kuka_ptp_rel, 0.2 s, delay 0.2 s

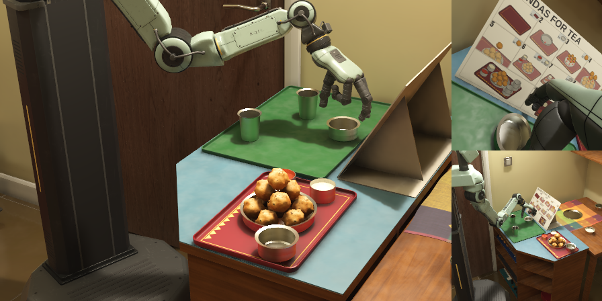R joints -52 26 85 -23 -82 37, 531 469 88, -1 0 -100, 98 21 -1, 106, tips 19 -7 149, 30 118 150, 8 118 150, -13 49 80. Torso joints 648. Camera 1797 -844 861, -72 53 -44, 60 80 -3

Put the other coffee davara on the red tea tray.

PTP_REL {A1 -0.02, A2 -0.20, A3 -0.78, A4 -0.07, A5 0.90, A6 0.40}
GRIP(104.7)
SET_thumb({thumb_x 0.0, thumb_y 2.5, thumb_z 0.0})
SET_middle({middle_x 0.5, middle_y -1.1, middle_z 0.0})
